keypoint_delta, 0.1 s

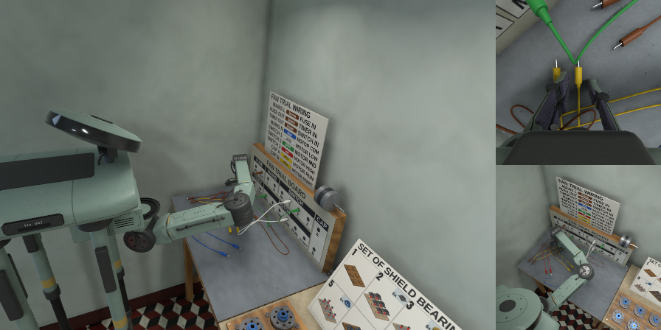R 35 846 1191, 12 99 -2, -14 0 -99, 33. Base. Camera 867, 3 46 89, 100 -7 0

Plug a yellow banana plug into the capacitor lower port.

R500501500495501467504500533
